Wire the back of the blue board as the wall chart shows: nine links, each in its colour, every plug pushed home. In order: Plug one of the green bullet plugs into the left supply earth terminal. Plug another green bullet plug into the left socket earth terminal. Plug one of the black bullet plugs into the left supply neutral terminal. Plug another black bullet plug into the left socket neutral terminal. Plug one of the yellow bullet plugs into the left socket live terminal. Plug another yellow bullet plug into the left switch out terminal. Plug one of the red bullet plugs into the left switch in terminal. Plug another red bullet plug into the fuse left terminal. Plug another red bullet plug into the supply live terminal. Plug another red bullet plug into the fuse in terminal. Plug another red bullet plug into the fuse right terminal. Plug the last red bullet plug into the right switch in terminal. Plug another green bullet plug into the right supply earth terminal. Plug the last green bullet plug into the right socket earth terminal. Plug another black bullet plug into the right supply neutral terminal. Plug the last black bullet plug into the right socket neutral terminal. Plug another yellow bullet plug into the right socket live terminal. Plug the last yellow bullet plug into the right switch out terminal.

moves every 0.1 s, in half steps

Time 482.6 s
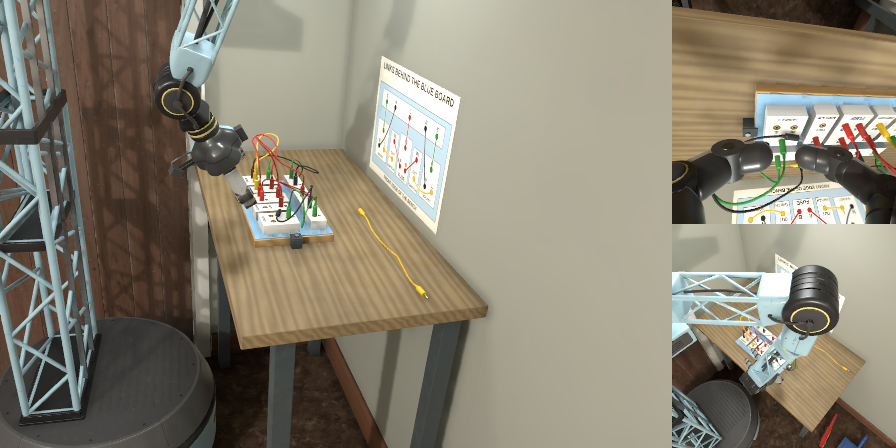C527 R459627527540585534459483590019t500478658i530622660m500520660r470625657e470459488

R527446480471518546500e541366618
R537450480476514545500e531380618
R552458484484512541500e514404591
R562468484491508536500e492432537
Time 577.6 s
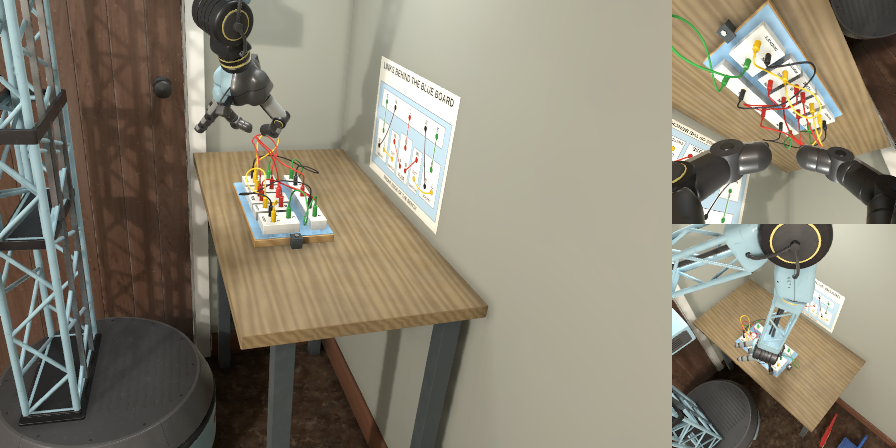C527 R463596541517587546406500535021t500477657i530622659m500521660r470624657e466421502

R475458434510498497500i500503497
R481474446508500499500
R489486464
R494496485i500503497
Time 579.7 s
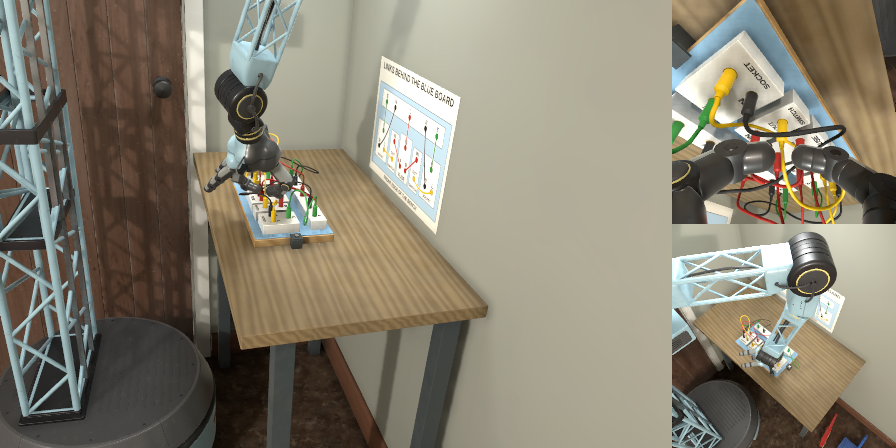C527 R466636551513590541405499530013t500480658i530625657m500517660r470624657e485461513

hold
hold
R500500500
Rt500502500m500499500
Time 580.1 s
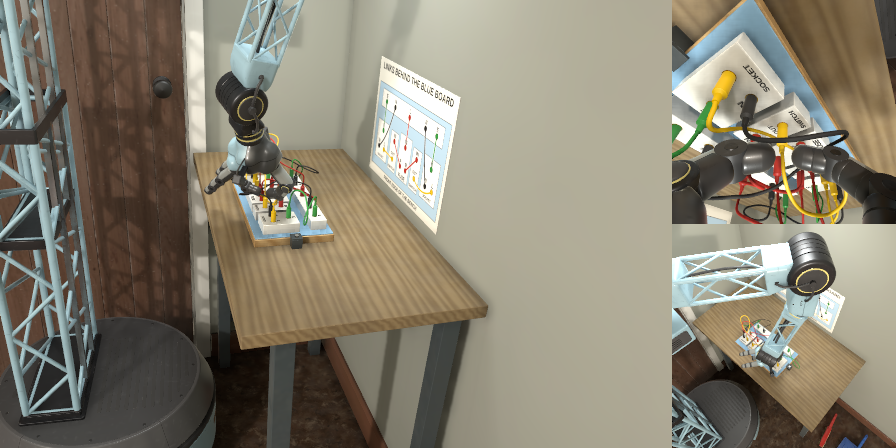C527 R466637551512590541405499530013t500480658i530625657m500517660r470625657e485462514

Rt500505500m500496500
Rt500505500
Rt500505500m500495500
Rt500504500m500495500
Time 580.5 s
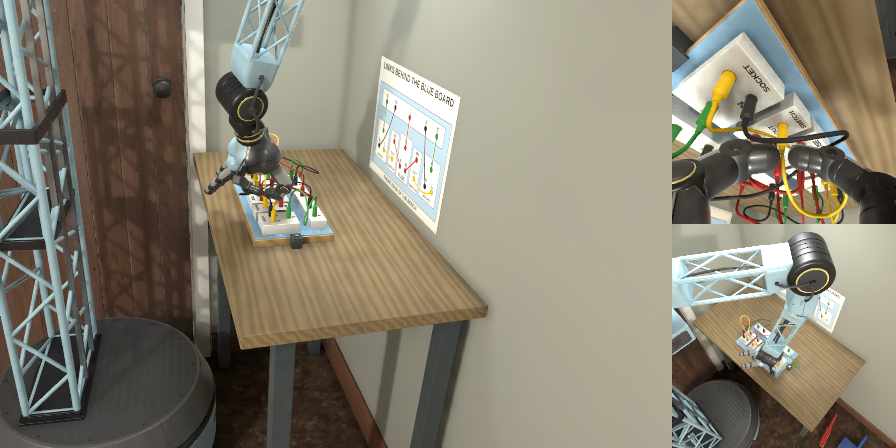C527 R466637551512590541405499530005t500485658i530625657m500513660r470625657e485462514

Rt500503500m500495500
Rt500504500m500495500
Rt500504500
Rt500499500m500495500
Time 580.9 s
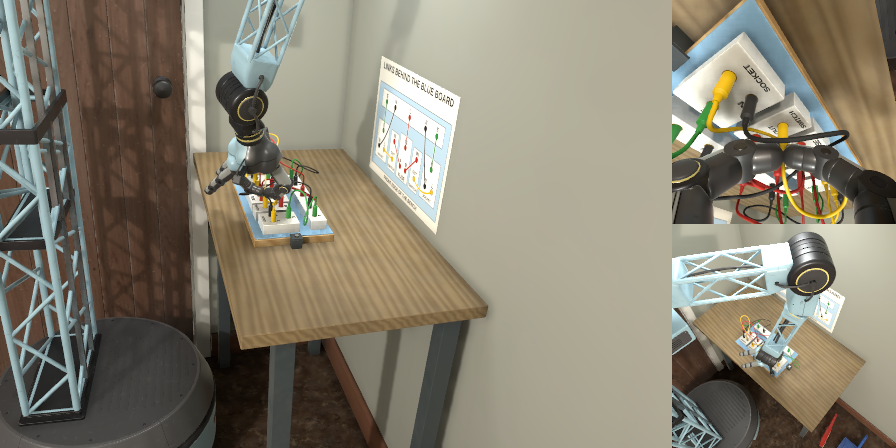C527 R466637551513590541405499530000t500488658i530625657m500509660r470625657e485462514

Rt500500499m500499499
Rt500506496i500497503m500490494r500497503
Rt500512493i500493506m500483488r500493506
Rt500516490m500477483r500493506
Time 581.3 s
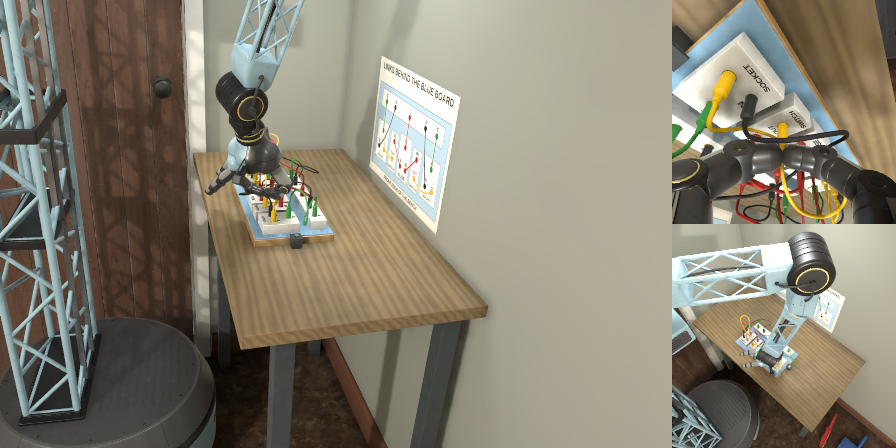C527 R466637551513590541405499530000t500487658i530624658m500508660r470624658e485462514

R500502500i500492506r500492506
R500506500i500492506r500492506
R500508500i500492506r500492506
R500510500i500492505r500492505
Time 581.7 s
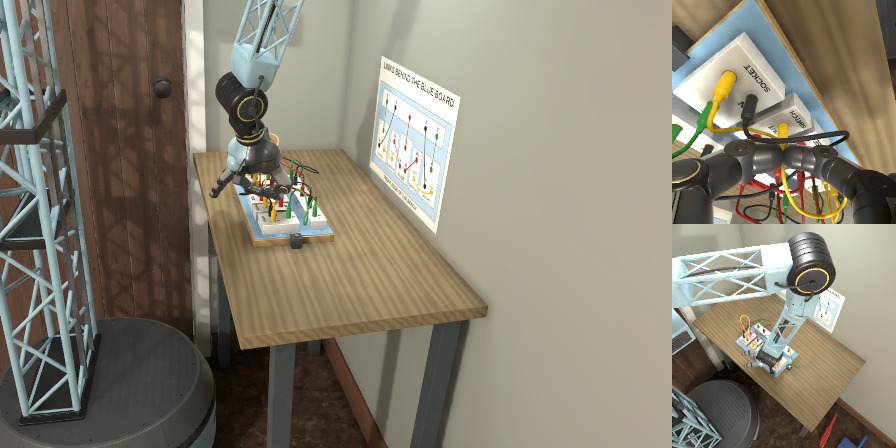C527 R466637551513590541405500530000t500488658i530613667m500508660r470613667e485462514

R499512502i500492505r500492505
R499514502i500492505r500493505
Ri500492505r500492505
Ri500493504m500476484r500495503
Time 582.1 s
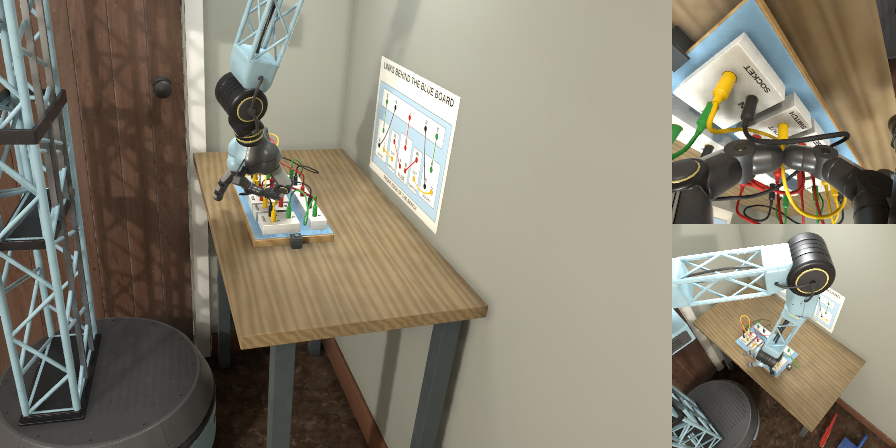C527 R466637551513590541405500530000t500487658i530603673m500508660r470604672e485462514

Rr500501499
Rr500501499
hold
R499512502t500510493i500506497m500483489r500504497
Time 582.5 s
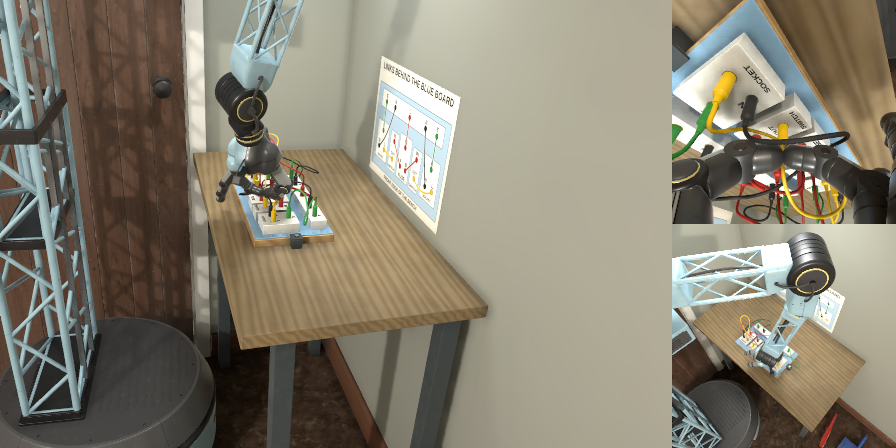C527 R466637551513590541405500530000t500487658i530599675m500508660r470602673e485462514

R499510502t500501497i500515491m500498496r500514491
R500508500t500494500i500516490m500508500r500516489
R500502500t500493501i500520485m500510501r500515489
R498482499t500492501m500511502r500511491
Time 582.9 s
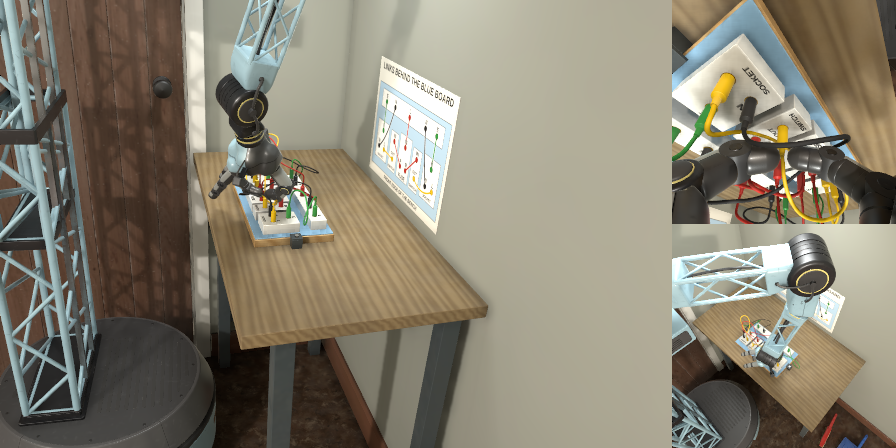C527 R466637551512590541405499530009t500483657i530619662m500515659r470619662e486463514

R498460496t500496501m500505501e492458491
R498432493m500501500e484428488
R497410490m500499500e475406486
R498400493500502500500r500501499
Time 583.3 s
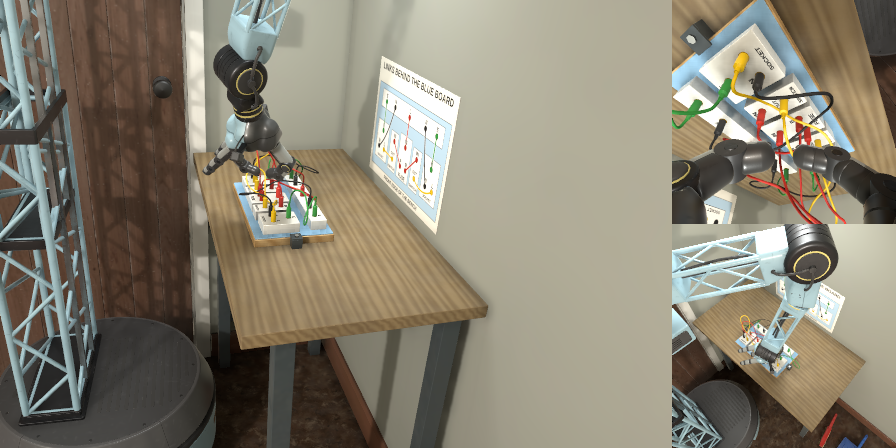C527 R465624550513591541405500530015t500480658i530624657m500518660r470624658e482448513

R499398494500506503500
R507402498500520507500
R516414502498538513500
R528448509496560519500e477432518
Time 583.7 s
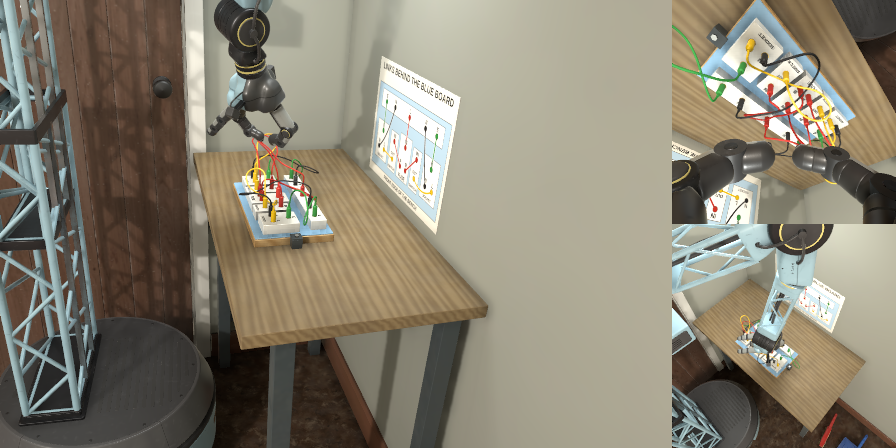C527 R467603549514592537411496545015t500480658i530624657m500517660r470625657e475425514

R538480516496578522500
R544496518497584520500
R548498519495582516500
R546500519492580511500
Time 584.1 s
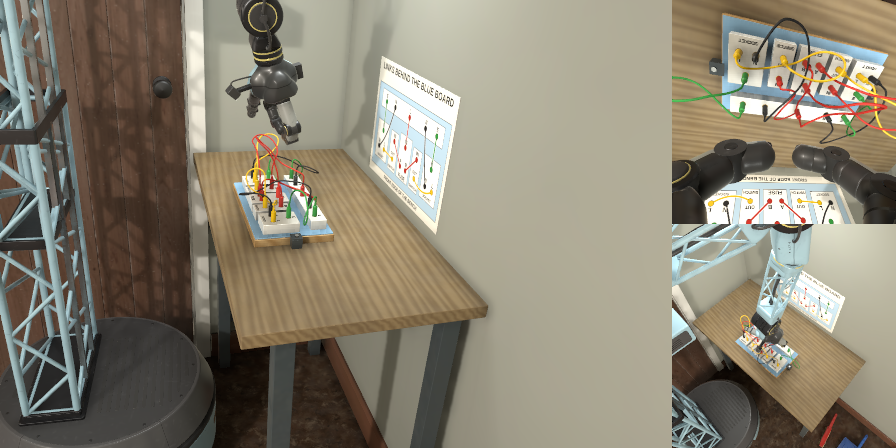C527 R477601552519596522460487591014t500480658i530625657m500517660r470625657e476420523

R543502520490580507500
R538508519489580504500e527502610
R535516516489582502500e527514608
R532534514490580500500e530532610
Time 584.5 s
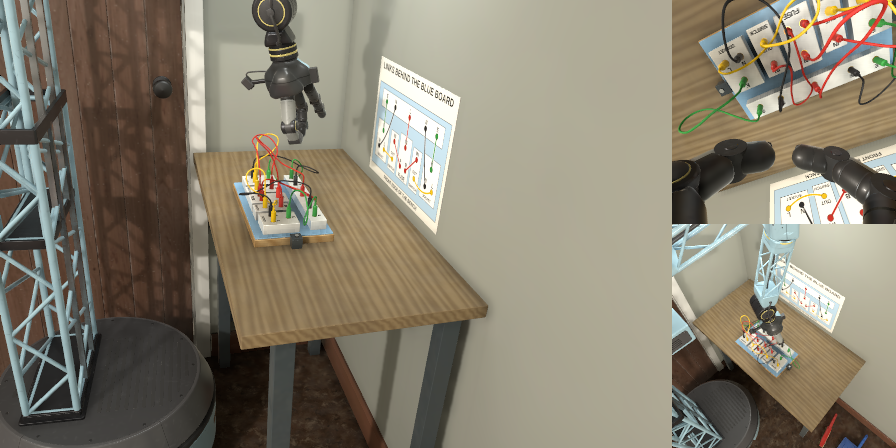C527 R486604556523597502521493598014t500480658i530625657m500517660r470625657e482420545

R530560513490574500500e536558612
R527582510489560502500e538582599
R521596506492540501500
R513598500494522501500
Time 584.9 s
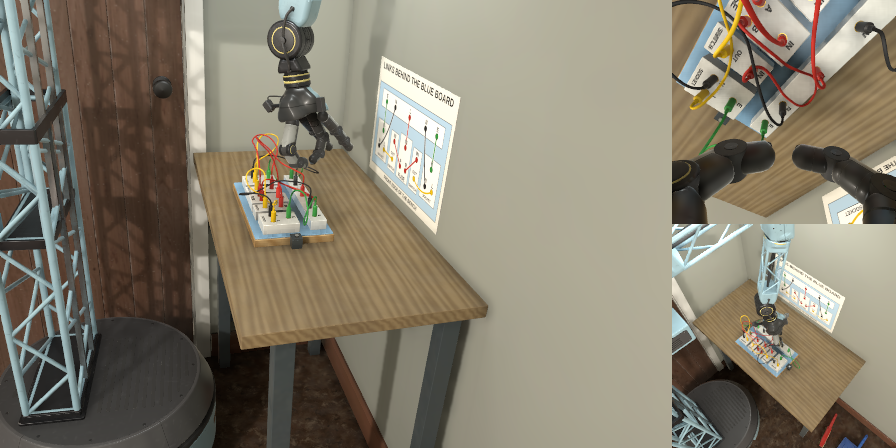C527 R491622557519597488558499582014t500480658i530625657m500517660r470625657e489436563

R508594496496510499500
R507578498498504499500
R505556496
R504532495
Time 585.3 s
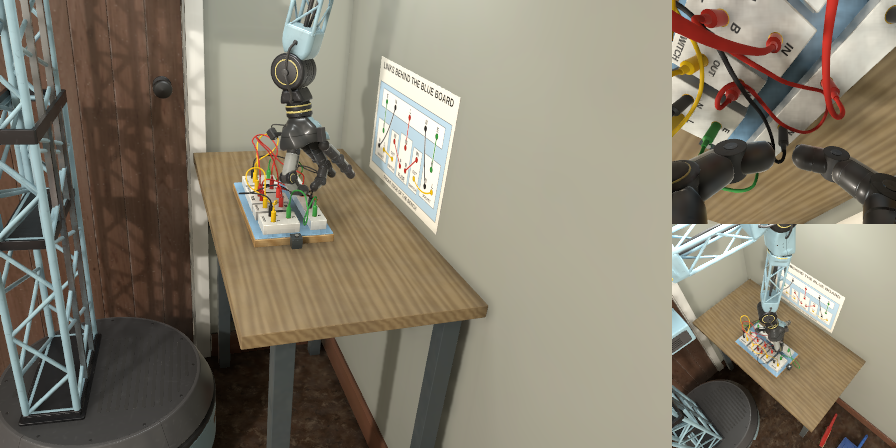C527 R492636556519597486560500580014t500480658i530625657m500517660r470625657e494453566

R500514497t500501500
hold
hold
hold
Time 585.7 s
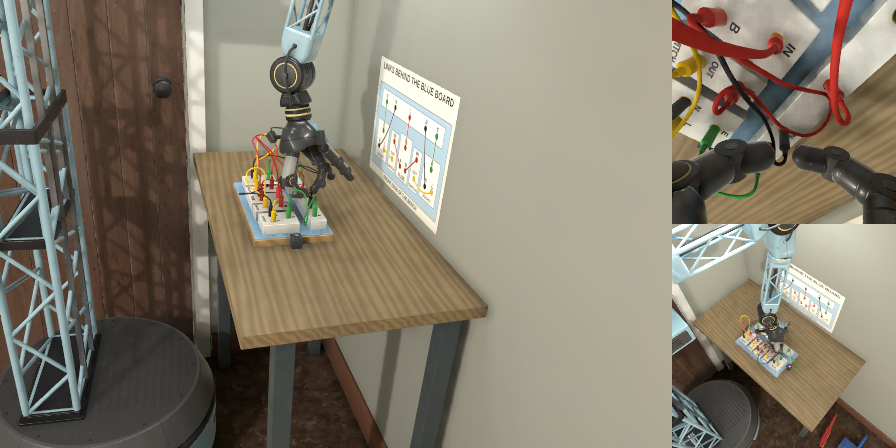C527 R492637556519597486560500580014t500480658i530625657m500517660r470625657e494455565

Rt500503500m500497500
Rt500505500m500495500
hold
Rt500504500m500495500
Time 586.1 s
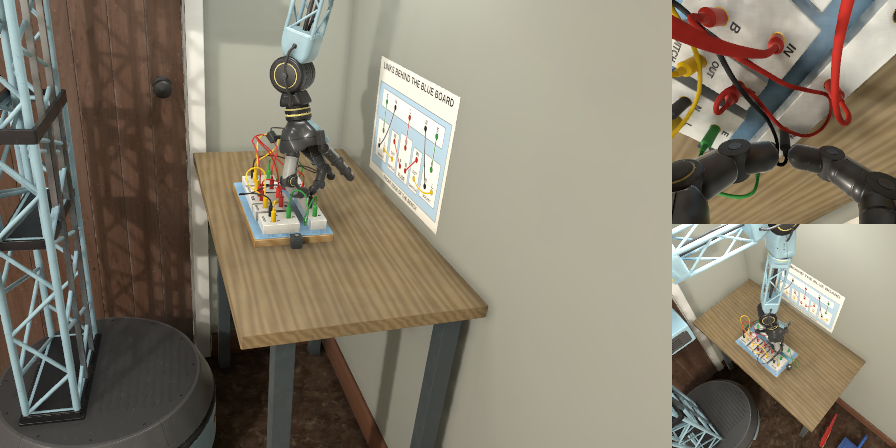C527 R492637556519597486560500580007t500483658i530625657m500513660r470625657e494455565

Rt500504500m500495500
Rt500504500m500495500
Rt500505500m500500499
Rt500503498i500499501m500495497r500498501
Rt500506496i500495504m500490494r500493506
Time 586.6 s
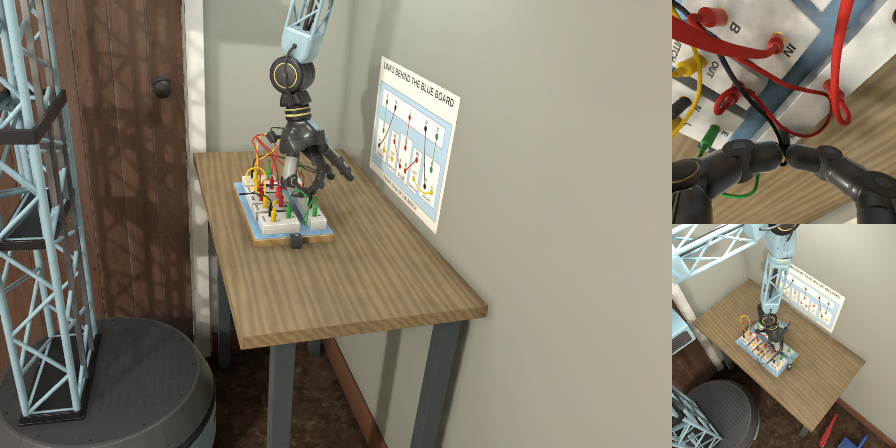C527 R492637556519597486560500580002t500486658i530624657m500511660r470623658e494455565

Rt500508495i500492506m500485492r500493506
Ri500493506r500492506
Ri500492506r500492506
Ri500492506m500486492r500492506
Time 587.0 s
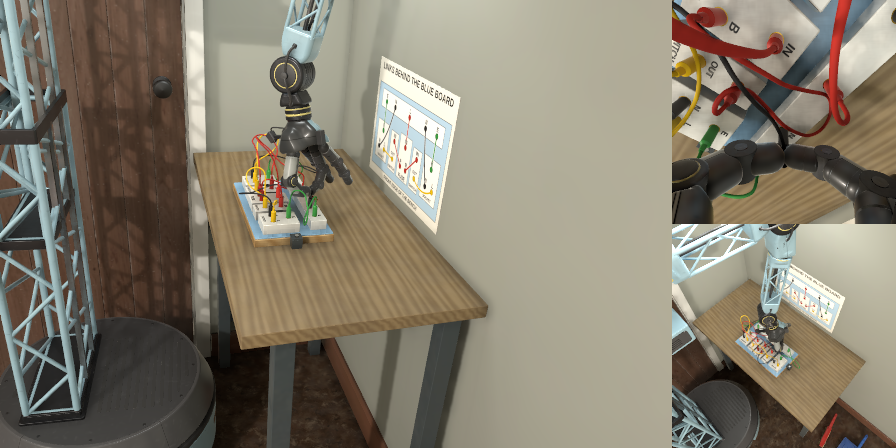C527 R492637556519597486560500580000t500488656i530615665m500510660r470614665e494455565

Ri500492506r500492505
R500502500i500492505m500486492r500492505
R500504500i500492505r500492505
R501508498r500492505
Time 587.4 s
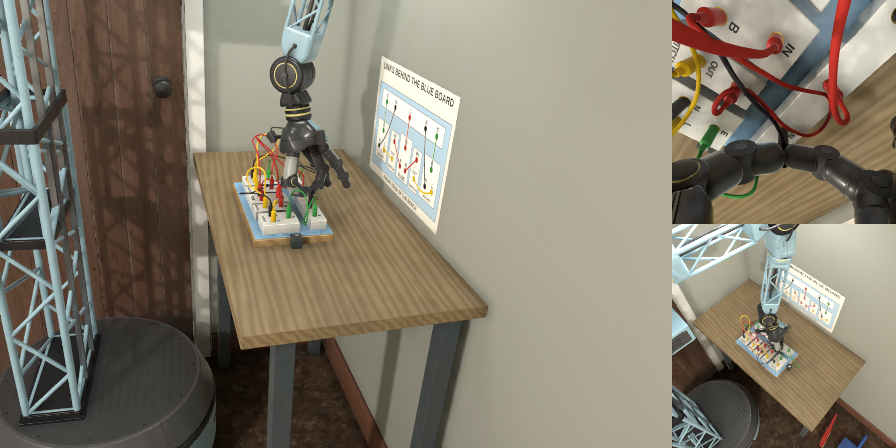C527 R492637556519597486560499580000t500488656i530605671m500510660r470605671e494455565

Ri500494503r500492505
R500510500r500493503
R500510500i500496502
Ri500496502
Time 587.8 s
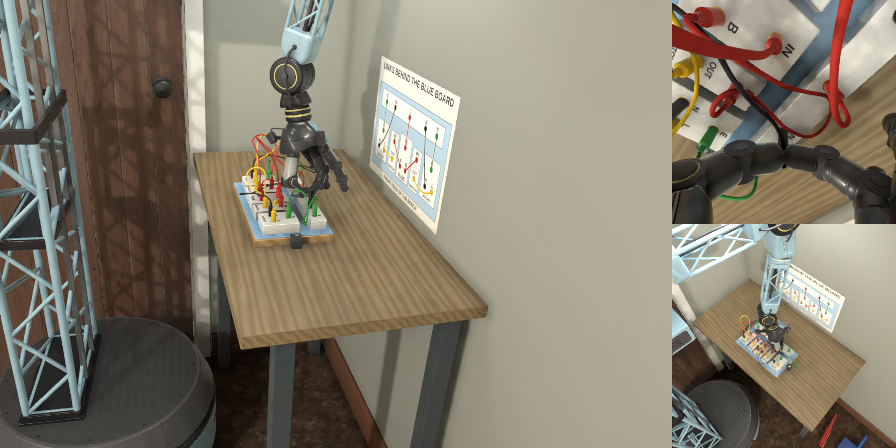C527 R492638556519597486560499580000t500488656i530599675m500509660r470596675e494455565

Ri500496502r500498501
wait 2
Ri500500499m500488493r500501499
R501506498t500501499i500511494m500495496r500513493
Rt500495501i500521487m500504499r500524486
R501502498t500492501i500521487m500508500r500522487
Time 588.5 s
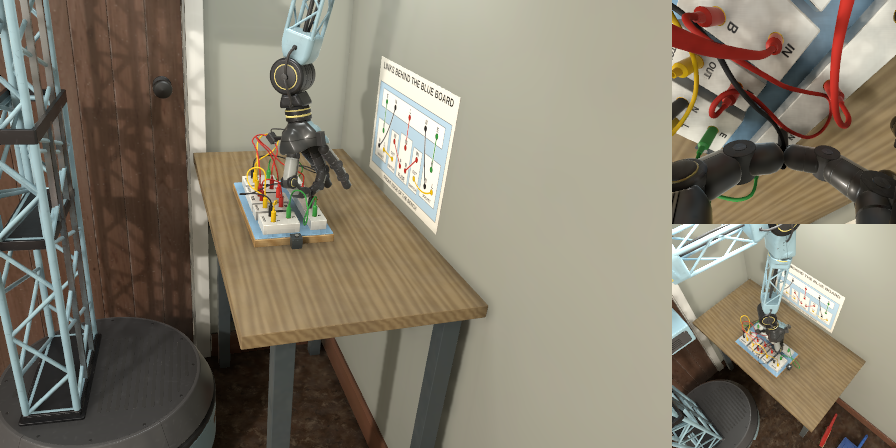C527 R492638556519597486560500580001t500486656i530610668m500510659r470612667e494455565

R508484499t500492502i500516489m500509501r500516489
R518460499t500493502i500511491m500506501r500508493e492458504
R525430496t500495501r500505495e485426504
R525408496t500498500r500505496e476404512
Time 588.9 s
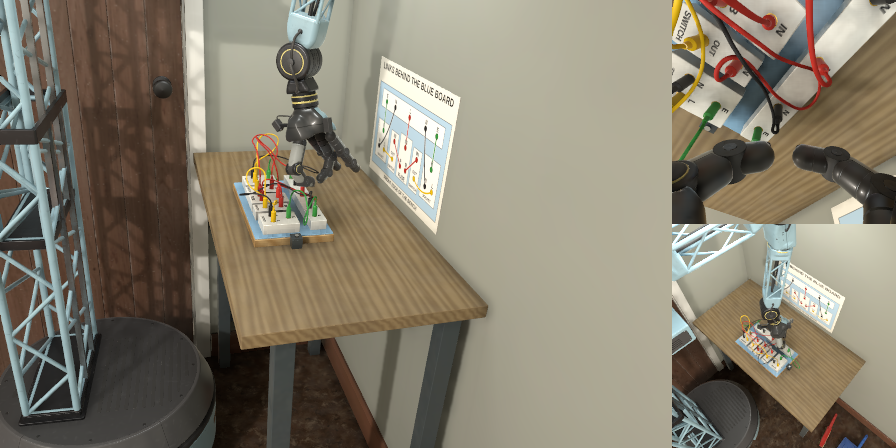C527 R496627556519597486560499580016t500479658i530621660m500518660r470620661e492447566

R521396506501498506500t500501500i500504496e467390518
R507398520504496511500e461392526
R490416547510494520500r500504496e461408538
R474438571513492530500e466432549
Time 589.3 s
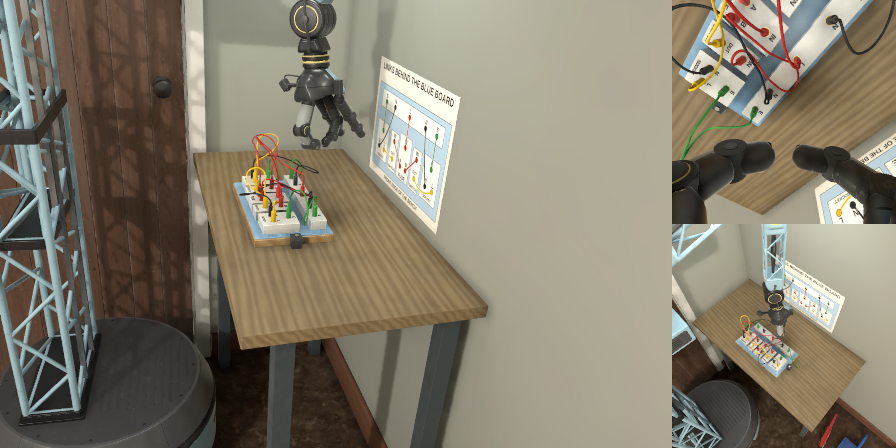C527 R496607562510599492557501582015t500480658i530621660m500518660r470622659e485424570

R467462588516490532500r500503497e478460543
R462482597519490532500r500504496e489484532
R457500598520490530500e500506520
R456512595520490527500e508522516
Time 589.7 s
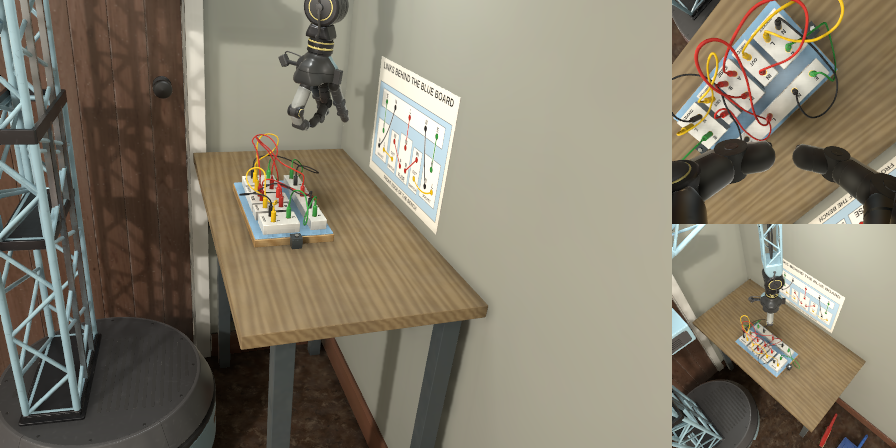C527 R488604580491600503551502586015t500480658i530621660m500518660r470622660e481419578

R462536591516490522500e520544513
R466560579512492517500
R475584554509496512500
R484598531505498506500
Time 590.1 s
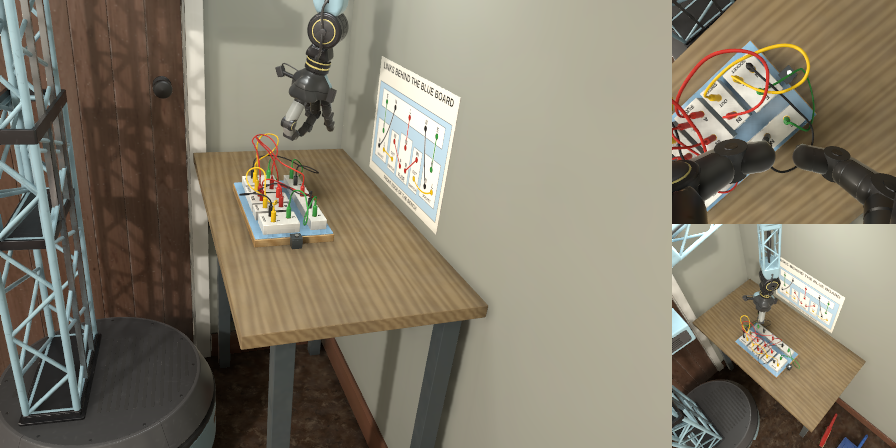C527 R480618597477597510545501589015t500480658i530621660m500518660r470622660e487432581

R488602516503500502500
R489594512504500501500
R491570506503500500500
R493546502
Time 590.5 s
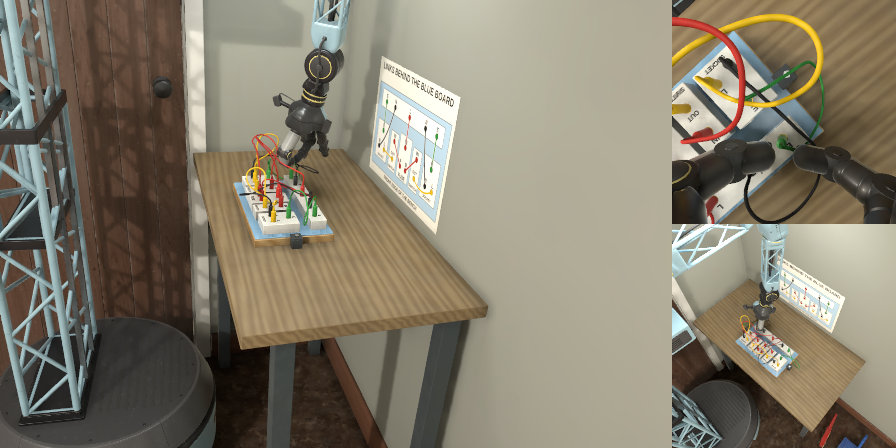C527 R479635599476596512545500589015t500480658i530621660m500518660r470622660e492452580

R496522502m500499500
hold
Rm500499501
hold
